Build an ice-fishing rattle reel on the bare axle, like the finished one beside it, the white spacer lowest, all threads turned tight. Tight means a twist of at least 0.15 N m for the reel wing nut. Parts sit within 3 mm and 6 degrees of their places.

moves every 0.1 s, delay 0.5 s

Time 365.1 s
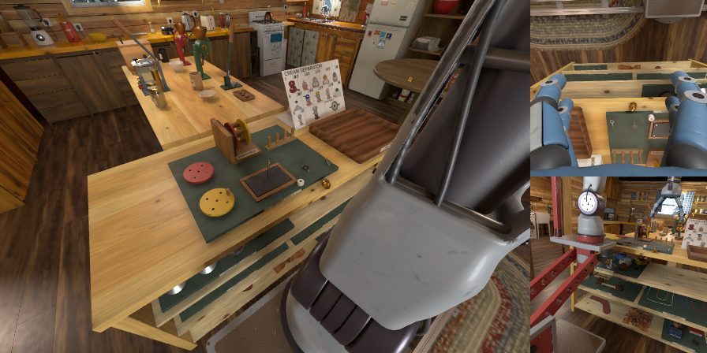C545 R600581343500600500417499444126t518426647i518574647m482574647r482426647e544470285 E466544

hold
R496500502t500504500i500496500m500496500r500504500
R490499505500501500500t500507500i500493500m500493500r500507500
R479504512500509500500t500510500i500490500m500490500r500510500
R467513519500519500500t500510500i500490500m500490500r500510500
R461521523500529500500t500509500i500490500m500490500r500510500
R462522522500535500500t500506500i500490500m500490500r500510500
R465522520501539500500t500505500i500489500m500489500r500511500
R466522520501541501500t500505500i500489500m500489500r500511500
R466523520501541501500t500507500i500489500m500489500r500511500
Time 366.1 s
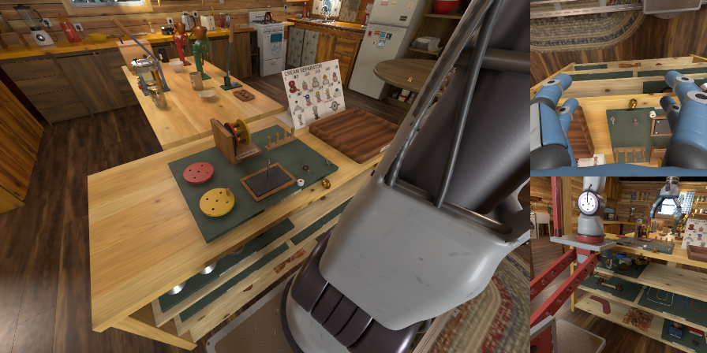C545 R593583347500600499411499455110t518437647i518563647m482563647r482437647e542470285 E466544

R466523520500541501500t500508500i500489500m500489500r500511500
R466523519500540500500t500508500i500489500m500489500r500511500
R467523519501540500500t500508500i500489500m500489500r500511500
R467524519501541500500t500508500i500488500m500488500r500512500
R467524519501541501500t500508500i500489500m500489500r500511500
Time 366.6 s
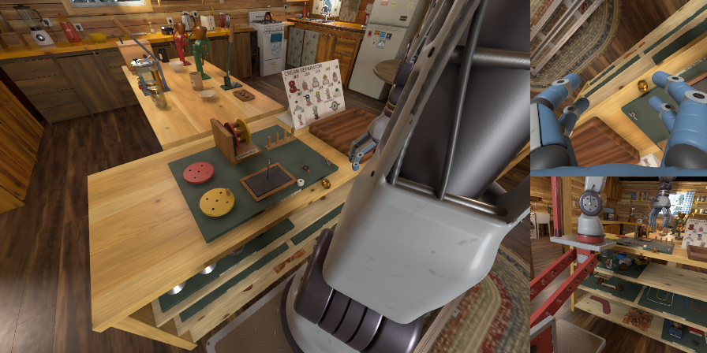C545 R574595358500600499402500519084t518447647i518547647m482547647r482453647e541472293 E466544

R467524519501541501500t500509500i500494500m500494500r500506500
R467523519501541501500t500510500i500496500m500496500r500504500
R467524519500540501500t500511500
R468523518500539500500t500504499i500493498m500493498r500507498
R474519515501532500500t500509497i500484495m500484495r500516495
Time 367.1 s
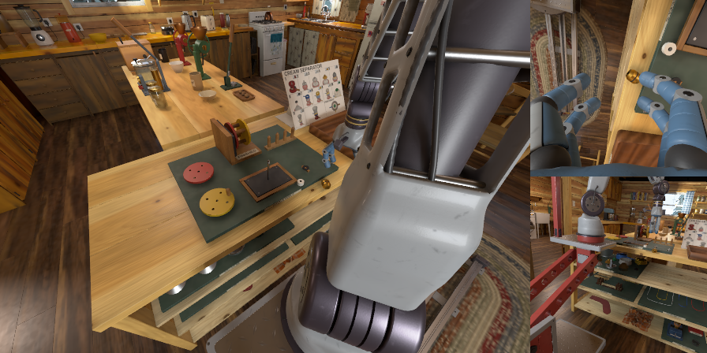C545 R558607367500600499438501578054t518460647i518530647m482530647r482470647e540475305 E466544

R481513511501523500500t500501500i500499500m500499500r500501500
R490507506501513501500t500501500i500505501m500505501r500495501
R496504503500506501500t500499501
R500500500
R500500500500500500500
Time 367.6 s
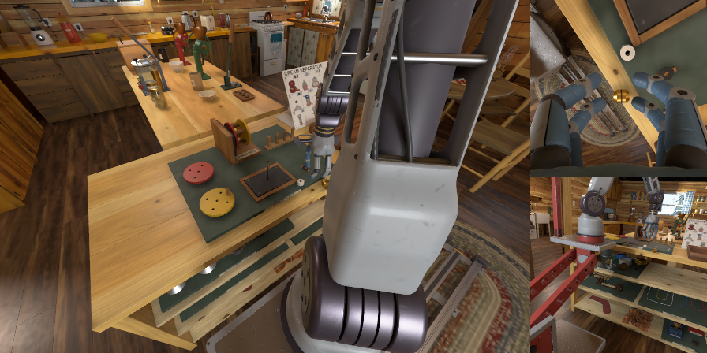C545 R542618376501600499499501600032t518473646i518521645m482521645r482479645e535481319 E466544

hold
hold
R500509499
R500518498
R500527498
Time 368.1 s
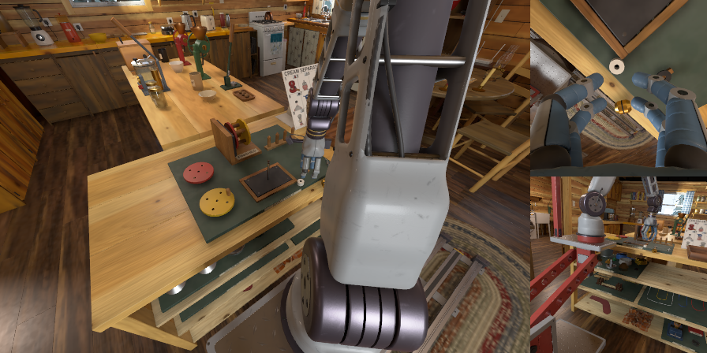C545 R539620378500600500511500599035t518474646i518525646m482525646r482475646e534482321 E466544

R500529499t500501500i500499500m500499500r500501500
R500525499t500505500i500496500m500496500r500504500
R500517499t500508500i500492500m500492500r500508500
R500508500t500502500i500499500m500499500r500501500
Rt500506498i500490497m500490497r500510497
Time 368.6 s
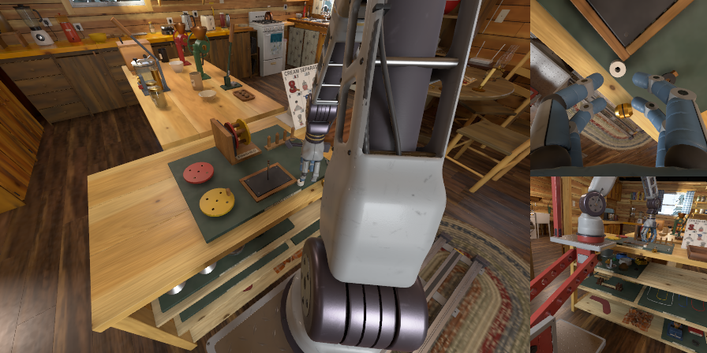C545 R539626378500600500511500599035t518474646i518525646m482525646r482475646e535484326 E466544

R500500500t500515494i500478491m500479491r500521491
Rt500524490i500467484m500467484r500533484
Rt500524489i500468484
Ri500468484m500482491r500518491
Rt500522491i500470486m500484493r500516493
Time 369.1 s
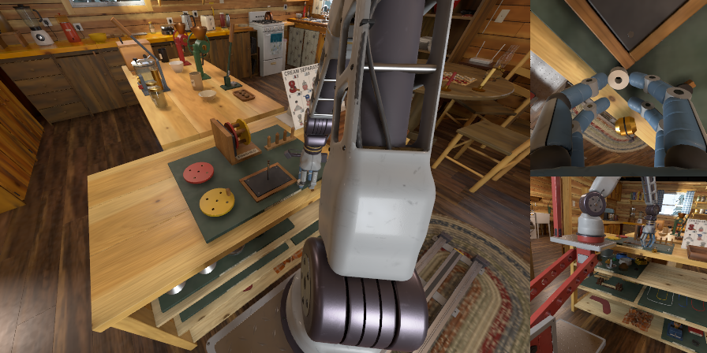C545 R539634377500600500511500599024t518480646i518520646m482520646r482480646e535488332 E466544

R500495500t500520492i500472488m500486494r500514494
R500486500t500519492i500473488m500487494r500513494
R495473501500499500500t500517493i500475489m500489494r500511494
R486459502500497500500t500515494i500477491m500491496r500509496
R473452504500495500500t500514495i500479492m500492497r500508497
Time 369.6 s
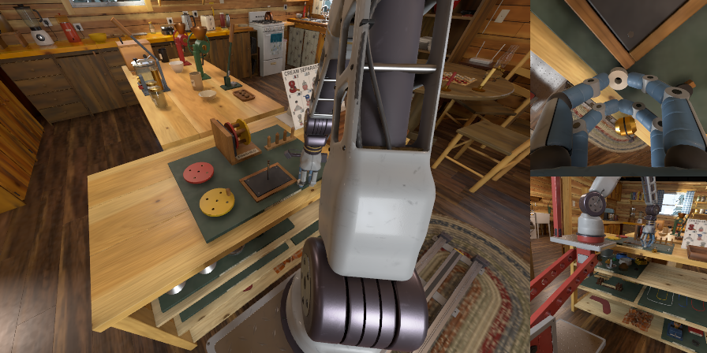C545 R539634377500600500511500599019t519483645i518517645m482505641r482495641e535488332 E466544

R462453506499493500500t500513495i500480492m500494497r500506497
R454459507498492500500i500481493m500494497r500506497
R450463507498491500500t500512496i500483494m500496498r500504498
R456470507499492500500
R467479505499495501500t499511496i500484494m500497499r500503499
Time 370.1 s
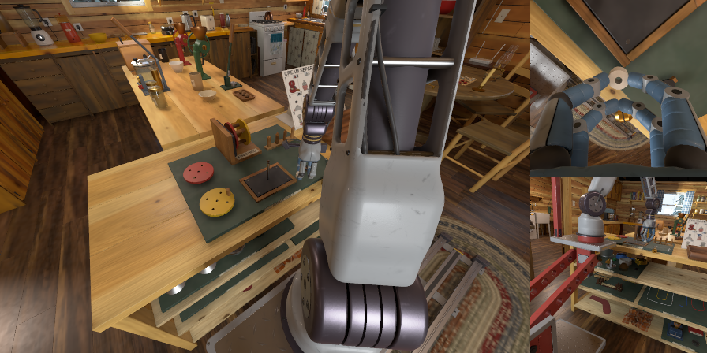C545 R534619378500600500507500600020t519483646i518518646m482506642r482494642e531481320 E466544

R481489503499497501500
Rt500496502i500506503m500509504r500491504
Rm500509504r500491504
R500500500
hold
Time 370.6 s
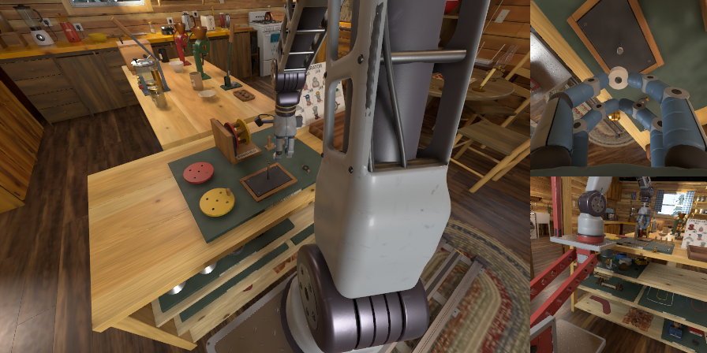C545 R513602381501600498494502600005t519489644i518510643m482506642r482494642e523477312 E466544

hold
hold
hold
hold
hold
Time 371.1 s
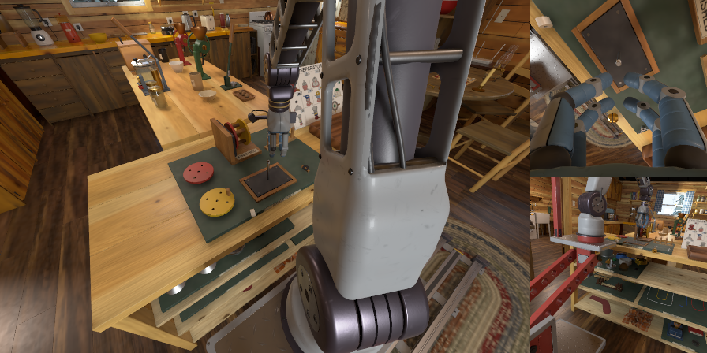C545 R510601382500600497493503600014t519485646i518515646m482515646r482485646e522477312 E466544

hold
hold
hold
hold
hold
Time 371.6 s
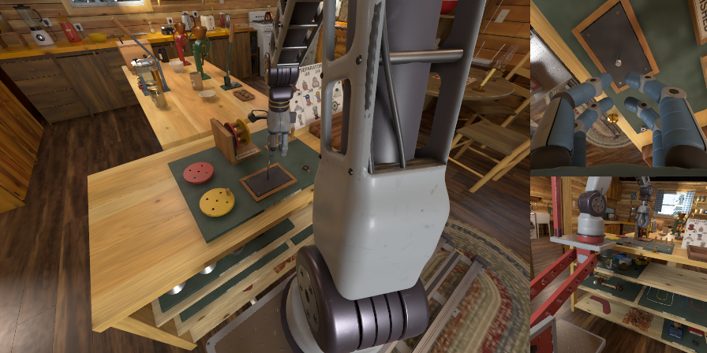C545 R510601382500600497493503600015t519485646i518516646m482515646r482485646e522477312 E466544

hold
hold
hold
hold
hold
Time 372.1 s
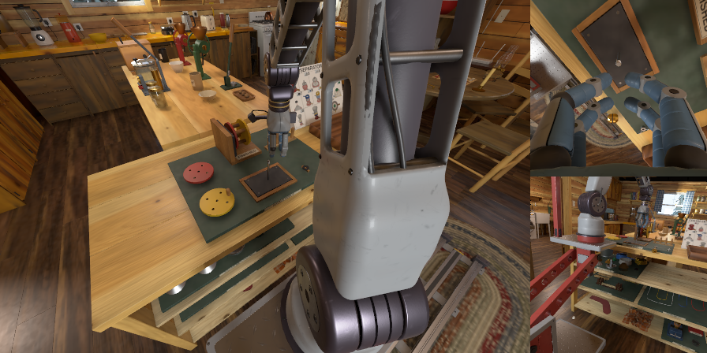C545 R510601382500600497493503600015t519485646i518516646m482515646r482485646e522477312 E466544

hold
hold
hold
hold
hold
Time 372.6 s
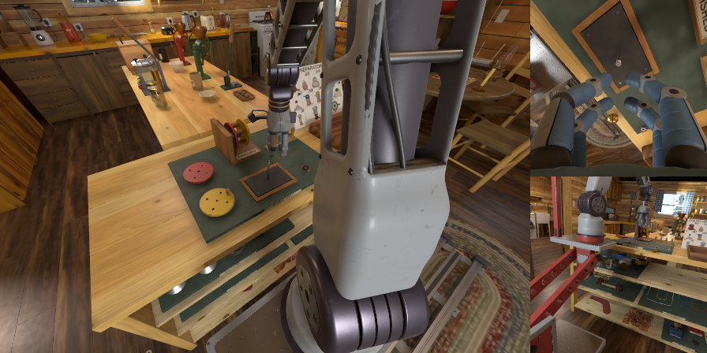C545 R510601382500600497493503600015t519485646i518516646m482515646r482485646e522477312 E466544

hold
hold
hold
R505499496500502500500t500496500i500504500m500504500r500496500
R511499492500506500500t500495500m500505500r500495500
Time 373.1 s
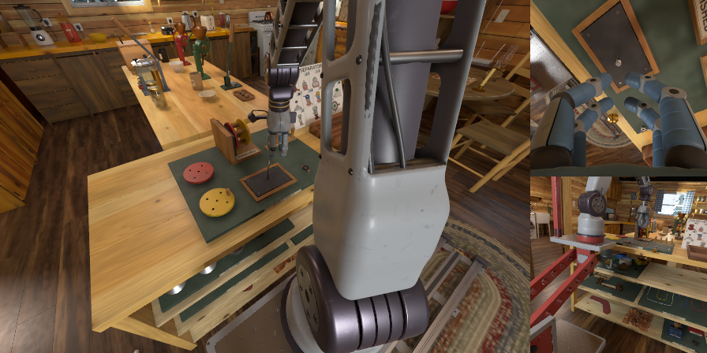C545 R510601382500600497493503600015t519485646i518516646m482515646r482485646e522477312 E466544

R520504486499517500500i500504500
R525513483498528499500
R527518481498537499500
R525519482499540499500
R525519482498542499500
R524520483498542498500
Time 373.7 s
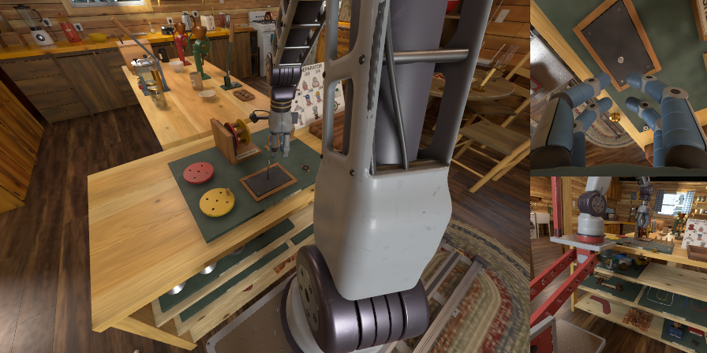C545 R513600380500600498499502600022t519481646i518519646m482519646r482481646e524476310 E466544

R524521483498542498500
R524521483498541498500
R524521484497541497500
R523520484497542497500
R523520484498541497500
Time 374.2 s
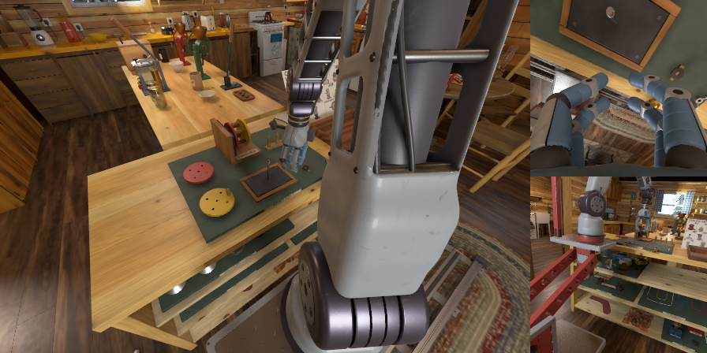C545 R526609370499600494561505579024t519480646i518520646m482520646r482480646e529477311 E466544

R522520484498539497500
R516516489498530497500
R511511492499520498500
R505504496500510499500
R502501499
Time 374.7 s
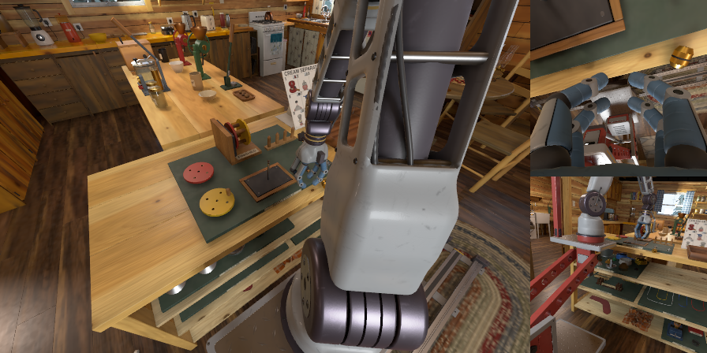C545 R538620362498600491598504518024t519480646i518520646m482520646r482480646e535479316 E466544

hold
hold
R503495496499498499500t500496500i500504500m500504500r500496500
R507490490498495499500t500494500i500506500m500506500r500494500
R514490478495486497500
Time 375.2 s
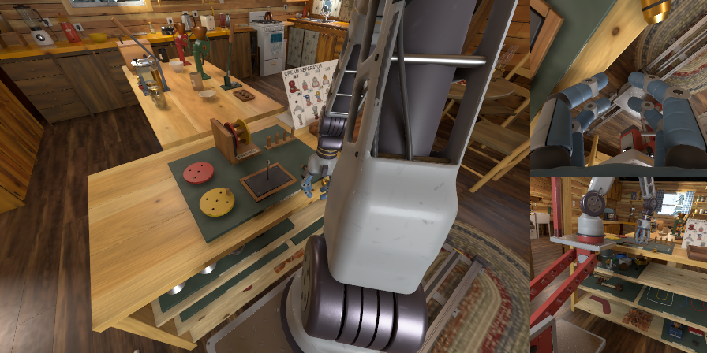C545 R544626357497599490598501479024t519480646i518520646m482520646r482480646e538480318 E466544

R521494467491477495500
R525498460487470495500
R526501458485468495500
R526505459483468497500
R524506461483470498500
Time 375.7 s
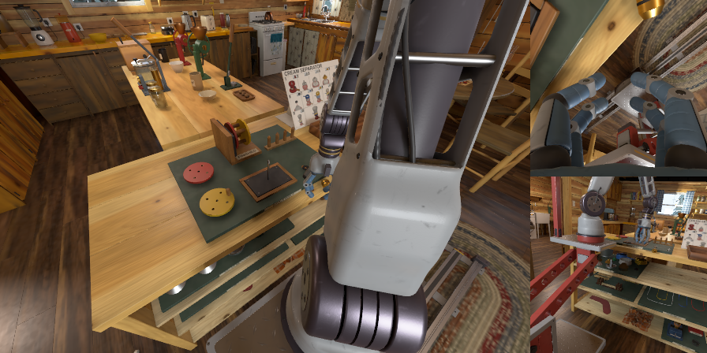C545 R547623353500599487599498488034t519475646i518525646m482525646r482475646e538479315 E466544

R519506470486477499500
R512504480491485499500
R506502491495493499500
hold
hold
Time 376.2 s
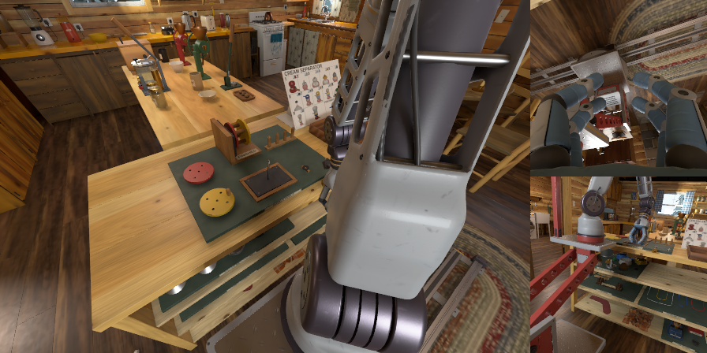C545 R560623332518593467591497541036t519474646i518526646m482526646r482474646e540479315 E466544

R505500504501499501500
R512501509502497502500
R524501518507492507500
R533501525511486511500
R540501528515482514500
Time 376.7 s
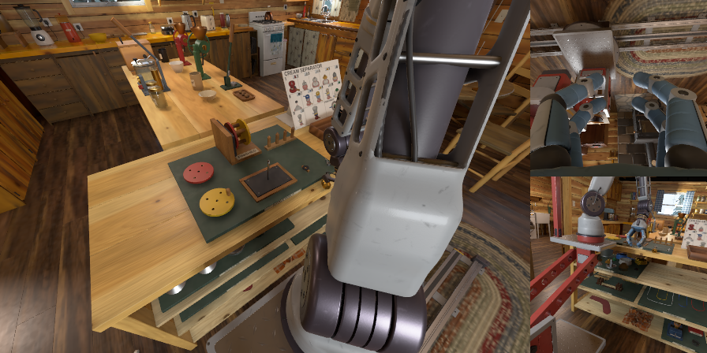C545 R564624327524590462585500553036t519474646i518526646m482526646r482474646e541480317 E466544

R538502527515481513500
R531501521513485509500
R520501514508489505500
R510500507504494502500
hold
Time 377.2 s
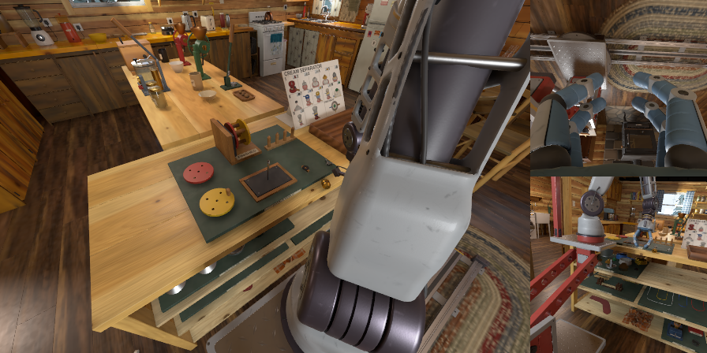C545 R576625337515596479574503567036t519474646i518526646m482526646r482474646e549479313 E466544

hold
hold
R503496504
R508492510500498500500
R519491522500494501500
